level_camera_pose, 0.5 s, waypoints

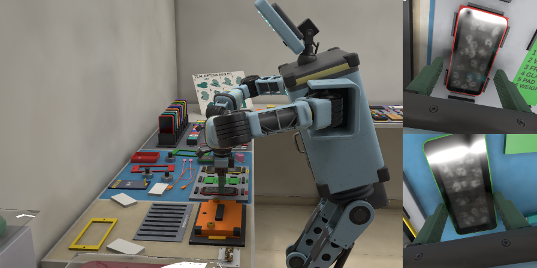R 58 610 1790, 1 100 0, 12 0 99, 69. L 66 598 1419, 0 100 1, 12 -1 99, 76. Base. Camera 1486, -1 27 96, 100 2 0
R514653697501600500512500599069 L517649605500600501512499599076 B500500500

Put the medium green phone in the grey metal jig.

R517639673500600500513500599059 L497638586500600501466499594098
